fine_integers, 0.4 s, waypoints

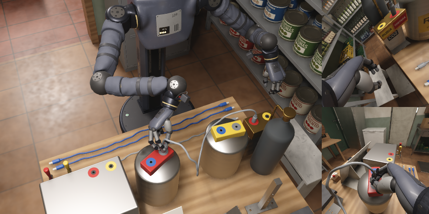R 680 -248 1082, 63 2 -77, 6 -100 2, 0, tips 26 51 120, 27 58 126, 6 69 126, -10 43 56, -22 42 51. L 507 342 957, 0 2 -100, -100 -1 0, 28, tips 15 -25 124, 24 -68 125, 6 -68 126, -10 -40 66, -22 -39 59. Base. Camera 1264 -517 2165, -55 24 -80, 38 93 1
68020,-24822,108217,-29562,-931,-10579,0,2558,5069,11951,2692,5800,12565,576,6889,12571,-1014,4268,5604,-2181,4159,5107,50742,34197,95720,-22241,21951,261,2788,1517,-2534,12422,2385,-6839,12548,622,-6805,12561,-956,-4017,6576,-2150,-3922,5922,0,0,0

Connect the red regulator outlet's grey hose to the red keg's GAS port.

67307,-25019,106171,-29621,-652,-10079,0,2254,8376,9461,1871,3274,11237,534,3924,11223,-1050,4221,5573,-2142,4156,5098,50730,34026,95805,-22232,21946,273,2829,1526,-2559,12431,2385,-6857,12552,620,-6823,12568,-959,-4027,6655,-2101,-3992,5912,6,0,4
